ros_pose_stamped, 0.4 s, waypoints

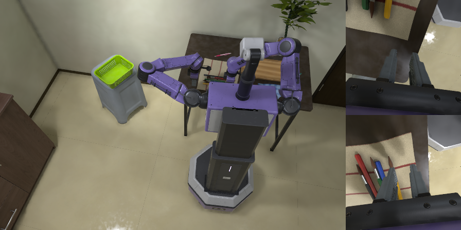R 373 25 806, 2 0 -100, -100 9 -2, 27. L 378 255 812, 1 1 -100, -100 4 -1, 27. Base. Camera -776 202 2186, 54 10 -84, 12 -99 -4
right_pose: {position: {x: 0.3732, y: 0.0252, z: 0.8059}, orientation: {x: -0.673, y: 0.740, z: -0.006, w: 0.009}}
right_gripper: {position: 0.0267}
left_pose: {position: {x: 0.3779, y: 0.2550, z: 0.8118}, orientation: {x: -0.692, y: 0.721, z: -0.001, w: 0.006}}
left_gripper: {position: 0.0269}
base: {forward: 0.0000, left: 0.0000, turn_left: 0.000}

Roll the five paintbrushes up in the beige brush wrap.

right_pose: {position: {x: 0.3600, y: 0.0014, z: 0.8079}, orientation: {x: -0.670, y: 0.742, z: -0.002, w: 0.001}}
left_pose: {position: {x: 0.3806, y: 0.2493, z: 0.8078}, orientation: {x: -0.678, y: 0.735, z: -0.006, w: 0.006}}
left_gripper: {position: 0.0276}
base: {forward: 0.0000, left: 0.0000, turn_left: 0.001}
